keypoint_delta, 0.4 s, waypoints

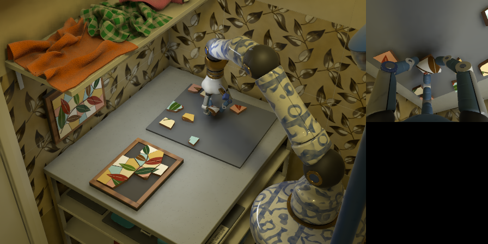R 102 1156 1435, 0 100 0, -99 0 14, 40, tips 0 -28 147, 24 14 146, -25 14 146. Base. Camera 1206, -1 65 76, 100 1 0

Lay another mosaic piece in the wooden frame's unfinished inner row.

R426483397475500534509499489t500505499i494497498m507495497 B500500500
